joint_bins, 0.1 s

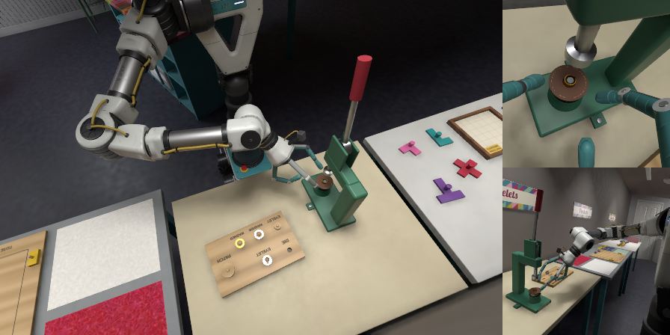R joints 74 36 -87 113 -130 52 -46, 527 103 89, 44 52 -73, 69 -72 -10, 52, tips 0 -62 199, 17 10 199, -14 8 146. Torso joints 355. Camera 828 -136 765, -53 9 -84, 30 95 -8

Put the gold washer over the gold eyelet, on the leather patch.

127 138 130 131 129 129 134 77 128 128 128 128 128 128 128 128 128 128
